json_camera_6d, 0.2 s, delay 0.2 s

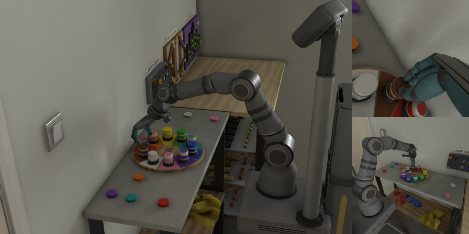R -126 98 1811, 4 90 44, -100 6 -4, 15, tips 13 26 104, 17 53 105, 4 55 105. Base. Camera 952, -4 -90 -44
{"arm": {"position": [-0.126, 0.098, 1.811], "rotation": [0.068, 0.433, -0.899, -0.997, 0.064, -0.045], "gripper": 0.015, "thumb": [0.013, 0.026, 0.104], "index": [0.017, 0.053, 0.105], "middle": [0.004, 0.055, 0.105]}, "base": [0.000, 0.000, 0.000]}

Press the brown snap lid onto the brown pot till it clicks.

{"arm": {"position": [-0.126, 0.110, 1.817], "rotation": [0.068, 0.433, -0.899, -0.997, 0.064, -0.045], "gripper": 0.009, "thumb": [0.013, 0.031, 0.103], "index": [0.017, 0.048, 0.104], "middle": [0.004, 0.051, 0.104]}, "base": [0.000, 0.000, 0.000]}
